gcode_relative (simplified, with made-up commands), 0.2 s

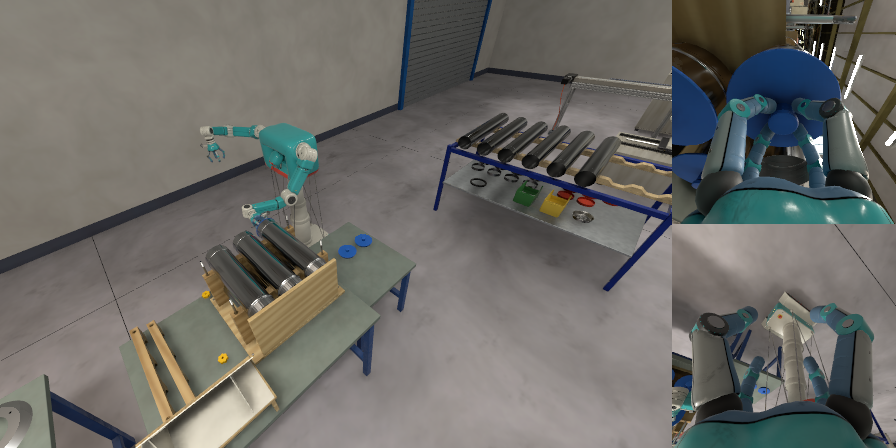R 391 -397 527, -3 5 -100, -99 13 4, 76, tips 0 -44 123, 44 0 123, 0 44 123, -44 0 123. L 505 415 403, 1 100 -1, -72 2 70, 30, tips 0 21 123, 20 0 122, 0 -22 123, -22 0 123. Base. Camera 1028 1671 1464, -50 -58 -64, -73 68 -4

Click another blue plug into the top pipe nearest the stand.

T1 G91 G1 X0.0 Y0.0 Z0.0 A0.0 B0.0 C0.0 S75.9
T2 G91 G1 X-0.1 Y-12.6 Z-0.7 A0.0 B0.0 C0.0 S68.2
T2 M100 (thumb) 0.0 14.6 0.0
T2 M100 (index) 15.2 0.0 0.6
T2 M100 (middle) 0.0 -14.1 0.0
T2 M100 (ring) -14.2 0.0 0.0
